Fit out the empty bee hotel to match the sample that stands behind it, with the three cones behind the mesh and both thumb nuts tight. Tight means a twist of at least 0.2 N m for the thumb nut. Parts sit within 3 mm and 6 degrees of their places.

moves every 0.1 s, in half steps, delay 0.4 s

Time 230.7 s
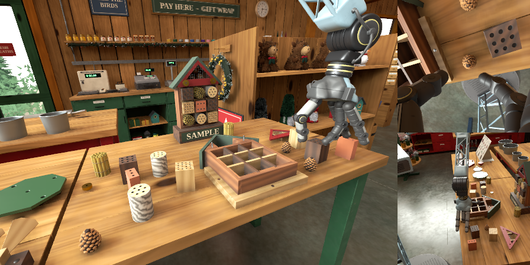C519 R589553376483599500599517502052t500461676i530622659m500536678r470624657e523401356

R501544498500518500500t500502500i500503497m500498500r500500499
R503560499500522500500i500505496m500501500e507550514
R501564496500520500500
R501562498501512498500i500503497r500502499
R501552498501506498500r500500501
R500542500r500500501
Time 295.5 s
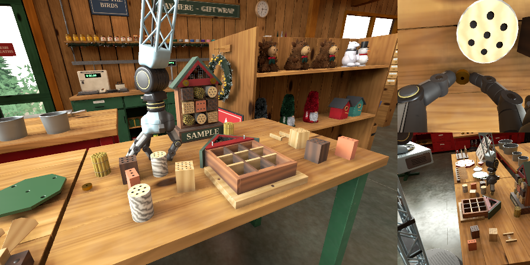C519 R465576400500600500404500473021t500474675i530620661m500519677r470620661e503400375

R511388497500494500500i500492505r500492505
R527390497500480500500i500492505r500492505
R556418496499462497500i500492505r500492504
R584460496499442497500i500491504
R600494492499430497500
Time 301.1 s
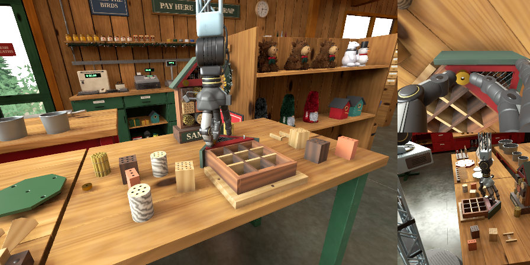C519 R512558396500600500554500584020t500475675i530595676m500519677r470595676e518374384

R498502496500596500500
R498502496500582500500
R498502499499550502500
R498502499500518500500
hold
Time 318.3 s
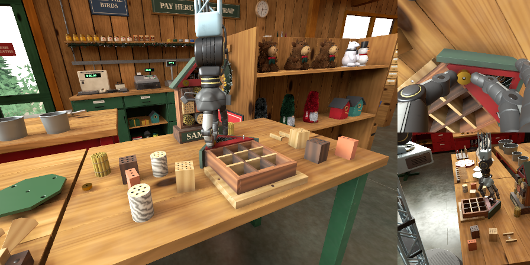C519 R511558395500600500542500591021t500477676i530594676m500522678r470594676e518374383

R501498498500598500500
R498498499500594500500
R500498500500578500500
R500498500500544500500
hold
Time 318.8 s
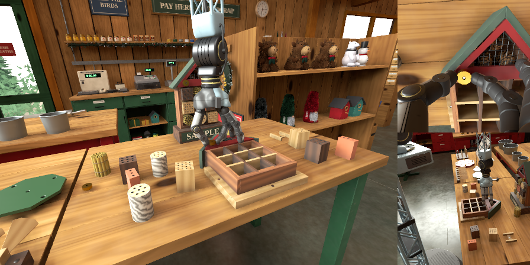C519 R511558395500600500598500519021t500477676i530594676m500522678r470594676e512374377

hold
hold
hold
hold
hold
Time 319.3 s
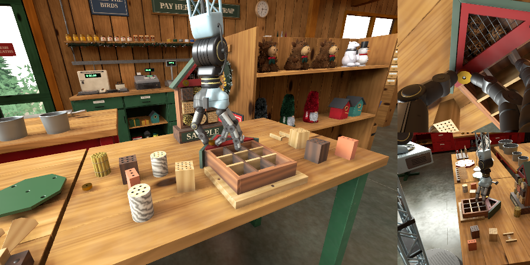C519 R511558395500600500594500466020t500478676i530594676m500521678r470594676e507375372

hold
R501496498t500508498m500488496
R501494498t500501500m500498500
Rt500499500m500501500
R500494500
R500494500t500500499m500501499
R500494500500494500500t500500499
R500496500500464500500t500495500i500504498m500504500r500504498
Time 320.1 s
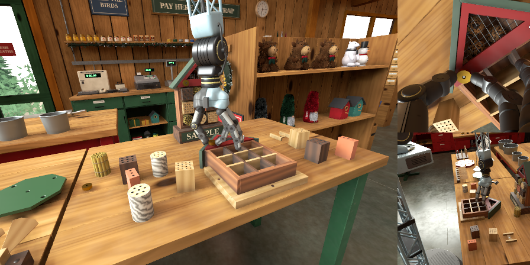C519 R511558395500600500594500467023t500476676i530594676m500522678r470594676e507375372

R500498500500432500500t500492500i500515492m500508500r500516492
R500500500500410500500i500517491r500518490e524494526
R500500500500404500500i500521487m500504500r500521487
R500500500500400500500i500516489r500516489
R500500500500396500500t500499500i500511491r500511492
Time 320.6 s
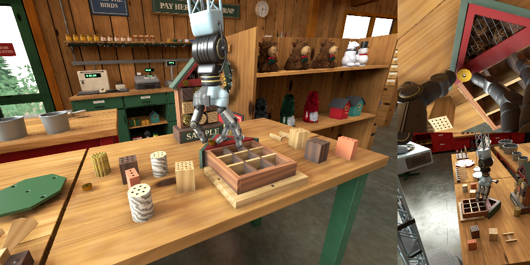C519 R511557395500600500598500482028t500473676i530596675m500525678r470596675e508374372

R502500501500392500500i500506495
R500500500500390500500r500503498
R501500498500392500500i500502498
R501500498500392500500
R502500501500392500500r500501499
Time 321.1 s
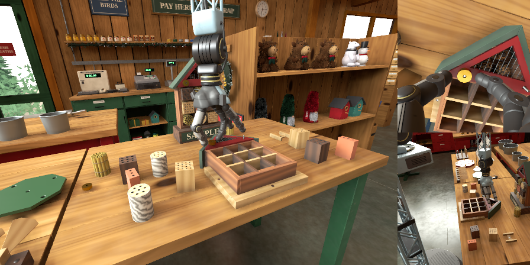C519 R511557395500600500577500564039t500468676i530622659m500530678r470622659e515373380

R500498500500392500500
R500498500500392500500
R501500498500392500500
R503500499500392500500
R502500501500392500500
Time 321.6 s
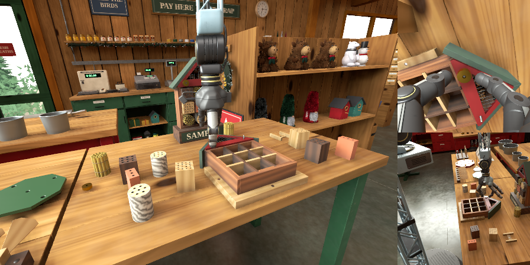C519 R511557395500600500490500600039t500468676i530624657m500530678r470623658e518372383

R500500500501392498500
R500500500501392498500
R500500500500392500500
R502500501500392500500
R502500501500392500500
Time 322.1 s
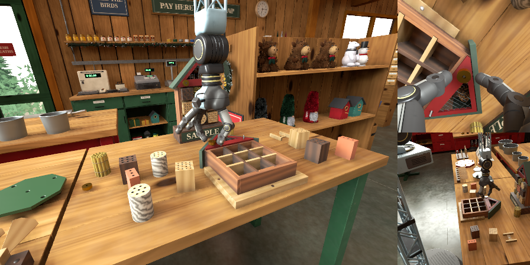C519 R511557395500600500413499549039t500468676i530624657m500530678r470623658e520372385

R498500499501392498500
R498500499501392498500
R500500500500392500500
R502500501500392500500
R502500501500392500500
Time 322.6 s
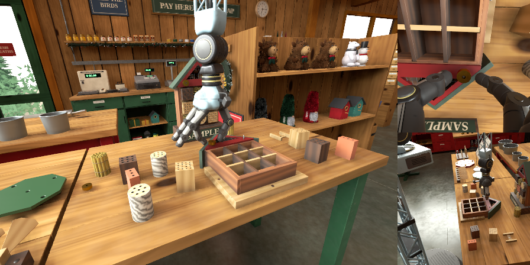C519 R511557395500600500410500456039t500468676i530624657m500530678r470623658e521372386

R500500500501392498500
R500498500501392498500
R500498500500412500500
R500500500500452500500
hold
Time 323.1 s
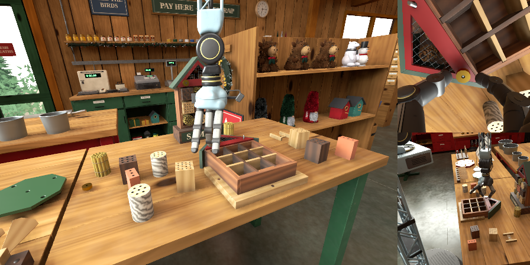C519 R511557395500600500485500401039t500468676i530624657m500530678r470623658e522372386

R498500499
hold
Rt500501500
R500504500t500505500m500496501
R499510502
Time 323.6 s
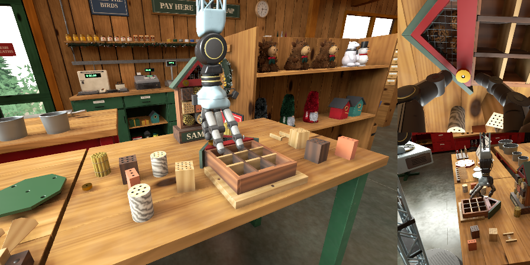C519 R511557395500600500536500407039t500468676i530624657m500530678r470623658e523372387

Rt500505500m500496500
Rt500505500m500494500
R500500500t500505500m500494500
Rt500505500m500495500
Rt500505500m500494500
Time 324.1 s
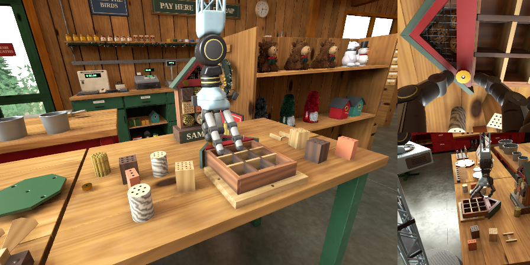C519 R511558395500600500535500406032t500472676i530624657m500527678r470623658e522373387

Rt500502500m500496499r500501499
Rt500506498i500497503m500489496r500499501
R500500500500504500500t500511495i500494505m500481492r500495504
R500500500500538500500t500513494i500493506m500479491r500492507
R500500500500580500500t500514495i500492506m500479492r500492507
R500498500500604500500i500492506m500479492r500492506
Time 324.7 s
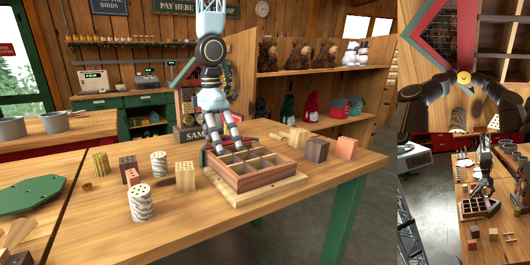C519 R511558395500600500535500406022t500476676i530624657m500522679r470623658e522374387

R500498500500610500500i500492505r500493505
R500498500499610502500i500492505
R500500500499610502500i500492505r500499500
R500498500500608500500i500492505r500501499
R498498499500608500500i500492504
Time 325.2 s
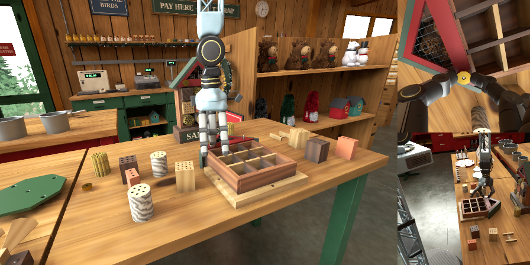C519 R511558395500600500490500400019t500477675i530615665m500520678r470613667e521374387

R499498497500608500500i500492504
R499500497500608500500i500493504
R500500500500608500500
R498498499500608500500
R498498499499608502500
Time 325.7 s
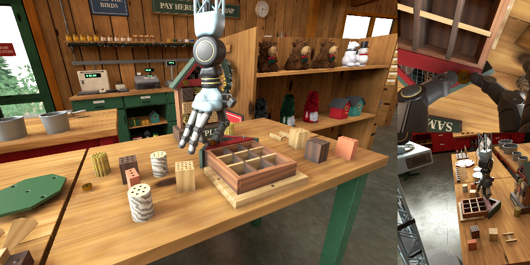C519 R511558395500600500412500452019t500477676i530603672m500520678r470603673e521374386

R498498499499610502500
R500498500500610500500
R500498500500608500500
R500500500500608500500
R500498500500608500500
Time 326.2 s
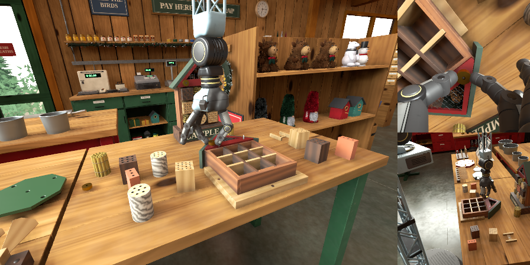C519 R511558395500600500410500545019t500477676i530596676m500520678r470603673e520374385

R500498500500608500500
R498498499500608500500
R498498499500608500500e492500493
R500498500500608500500e490500489
R500498500502610501500e484498484
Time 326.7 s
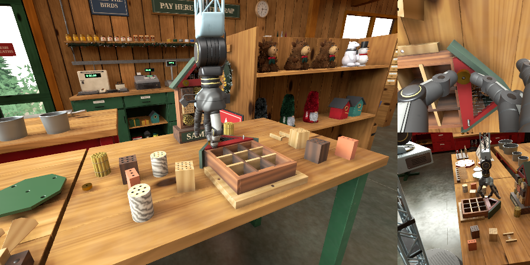C519 R511558395500600500486500599019t500477676i530596676m500520678r470603673e518374384

R500498500502608501500
R498498499500614500500e469502470
R498498499500616500500e462504461
R498498499500608500500e462506459
R500498500500600500500
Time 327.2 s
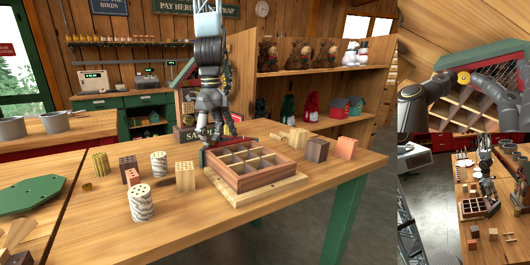C519 R511558395500600500571500571019t500478676i530596676m500520678r470603673e516374382

R500498500500578500500
R500498500500544500500
hold
hold
Rt500511496i500499500m500482493
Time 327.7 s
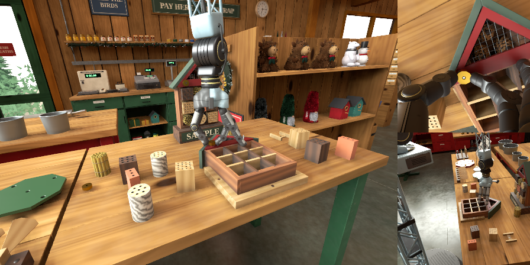C519 R511558395500600500599500485019t500478676i530596676m500520678r470603673e508375374

R500496500t500505498m500492497r500502499
R500494500t500499500i500501500m500500501r500501500
R500494500i500501500m500501500
R500492500t500499500
R500494500500494500500t500499500m500500499r500499501
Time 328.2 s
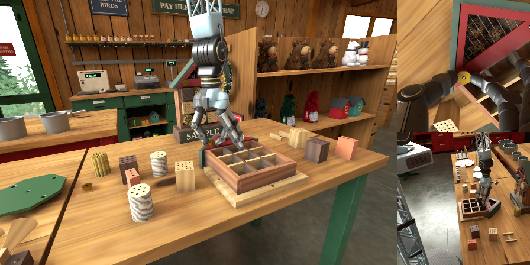C519 R511558395500600500594500467020t500478676i530595676m500521678r470603673e507375372

R500496500500464500500t500497500i500503498m500502499r500502499
R500500500500430500500t500494500i500509495m500506499r500507496e517496519
R502500501500410500500t500492500i500517490m500508500r500511493e527494530
R500500500500404500500i500516490m500506500r500515489e532494536
R500500500500400500500i500515490r500511491e536494538
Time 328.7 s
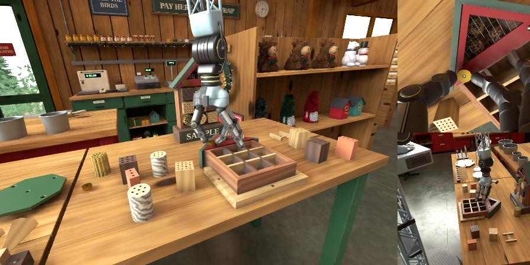C519 R511557395500600500595500470023t500476676i530596676m500523679r470603673e507374371

R500500500500392500500t500498500i500512492r500508494e533496534
R501500498500388500500i500509493r500506494e527496525
R501500498500386500500i500506495r500505495
R501500498500386500500
R500500500500386500500
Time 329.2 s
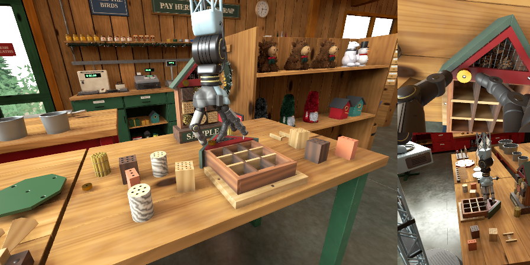C519 R511557395501600500587500549039t500468676i530617663m500530678r470618662e513373378

R502500501500386500500
R500500500500386500500r500501500
R501500498500386500500
R500500500500386500500
R502500501500386500500
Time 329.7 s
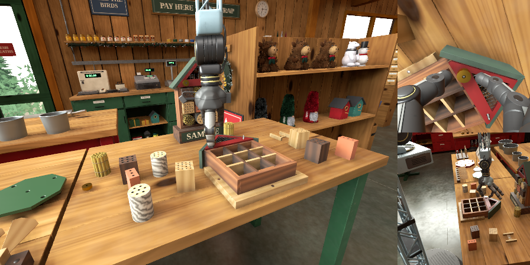C519 R511557395500600500514500599040t500468676i530624657m500531678r470624657e518373383

R502498501500386500500
R502498501500386500500
R500500500500386500500
R500500500501386498500
R500500500501386498500
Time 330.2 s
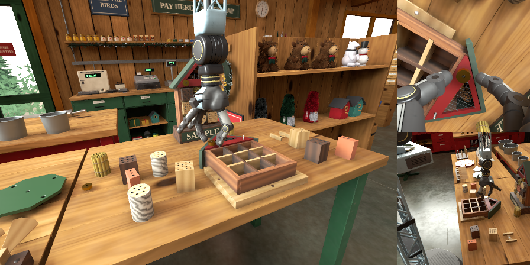C519 R511557395500600500417500556040t500468676i530625657m500531678r470625657e520373385

R500500500501386498500
R500500500500386500500
R500500500500386500500
R500500500500386500500
R500500500501386498500
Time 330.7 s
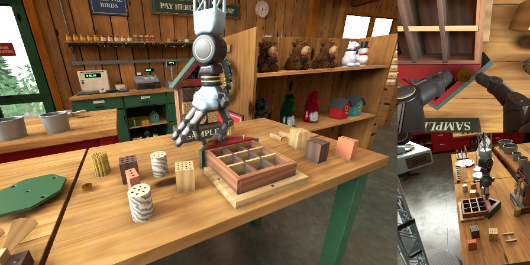C519 R511557395500600500409500459040t500468676i530625657m500531678r470625657e521372385

R500500500501386498500
R500500500500400500500e502498501
R502500501500440500500
hold
R500500500500494500500
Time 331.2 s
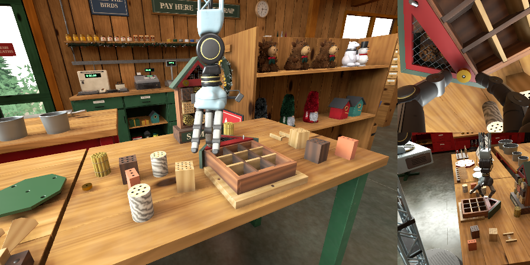C519 R511557395500600500487500401040t500468676i530625657m500531678r470625657e522373387

hold
Rt500501500m500499500
R500502500t500504500m500496500
R498508499t500505500m500495500
R499510497t500505500m500495500
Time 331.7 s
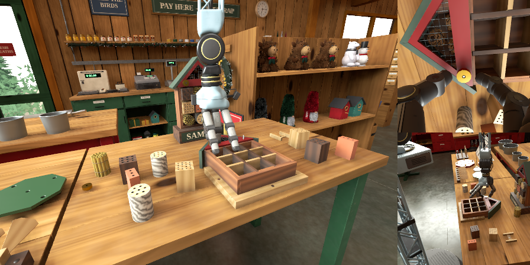C519 R511557395500600500524500403040t500468676i530625657m500531678r470625657e522373387

Rt500505500m500495500
R500500500t500505500m500495500
Rt500505500m500495500
Rt500505500m500495500
Rt500501500m500498500
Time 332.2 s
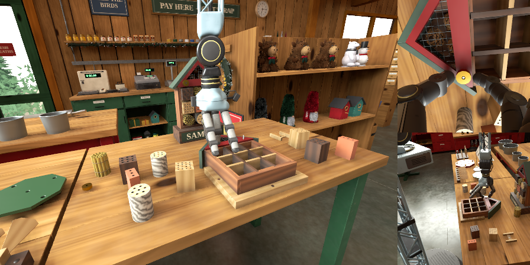C519 R511558395500600500524500403031t500472676i530625657m500526678r470625657e521374387

Rt500508497i500497503m500487495r500498502
R500500500500502500500t500515494i500493506m500477490r500494505
R500500500500532500500t500519492i500493506m500472487r500491508
R500498500500576500500i500492506r500492507
R500498500500606500500t500519493i500492506m500472488r500492506
R500498500500614500500i500492506r500492506
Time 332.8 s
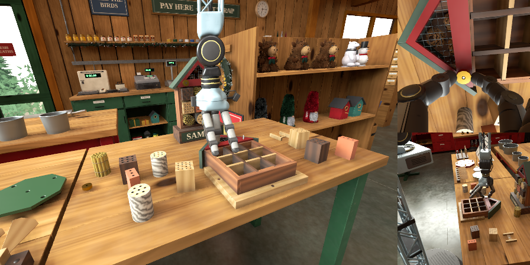C519 R511558395500600500524500403022t500476676i530624657m500521678r470625657e521374387

R501498498500614500500i500492505
R501498498500614500500i500492505r500498501
R501498498500614500500i500493504
R501498498499614502500i500493504
R499498497499614502500i500494503r500497502
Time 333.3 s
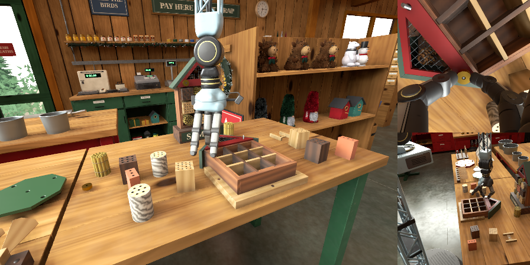C519 R511559395500600500471500404019t500478675i530613666m500520678r470612668e520374386

R499498497500614500500i500495502r500495503
R499498497500612500500
R499498497500612500500i500496502m500472487r500498501
R500498500500614500500i500496502r500498501
R500498500500614500500
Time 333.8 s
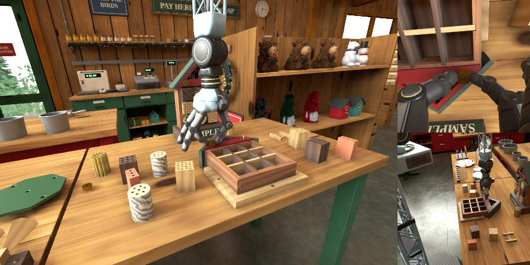C519 R511559395500600500401500484019t500478676i530601674m500520678r470607670e520374386

R500498500500614500500
R500498500499614502500r500498501
R500498500499614502500
R500498500500614500500
R500498500500612500500
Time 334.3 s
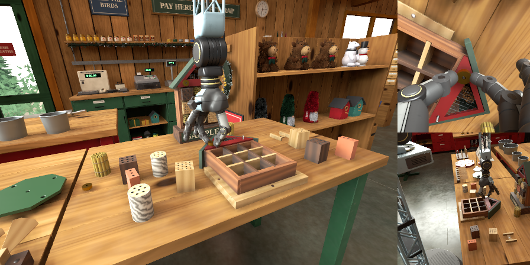C519 R511559395500600500434500575019t500478676i530595676m500520678r470602673e519374384

R498498499500612500500r500498501
R499498502500582500500
R499498502500538500500
hold
R500498500
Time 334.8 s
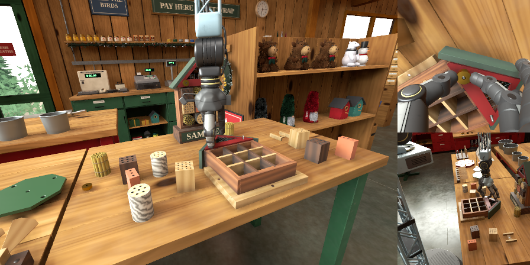C519 R511559395500600500529500596019t500478676i530595676m500520678r470601674e518374383

hold
R500498500500512500500
R500498500500548500500
R500500500500582500500e482500483
R500500500500598500500
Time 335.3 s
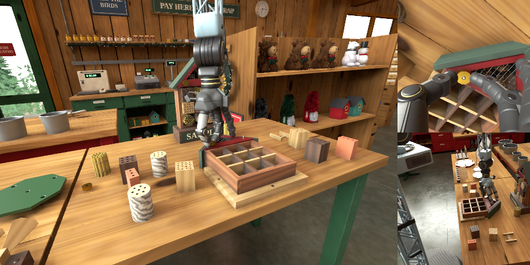C519 R511559395500600500561500579019t500478676i530595676m500520678r470599675e517374383

R500500500500600500500
R500502500500596500500
R500502500500588500500
R500500500501558498500
hold
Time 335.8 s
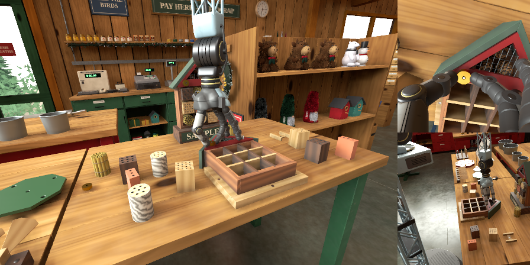C519 R511559395500600499590500543019t500478676i530595677m500520678r470599675e514374380

hold
hold
R501500503500532500500
R499502502500560500500
R500502500500550500500
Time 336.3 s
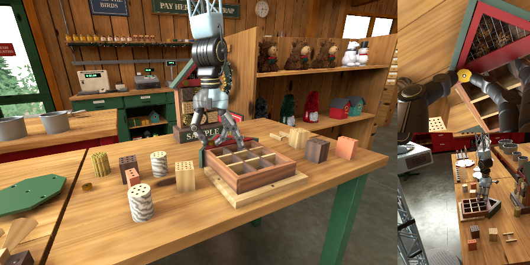C519 R511559394500600500599500485018t500478676i530595677m500520677r470599675e508375374

R502500501
R503500502500504500500
hold
hold
hold
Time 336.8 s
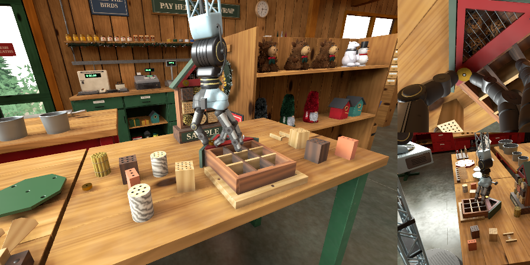C519 R511559394500600500591500459018t500479676i530595677m500520677r470599675e506376372

R502500501500532500500
R502500501500560500500
R503500502500552500500
Rt500518492m500477490r500499500
hold
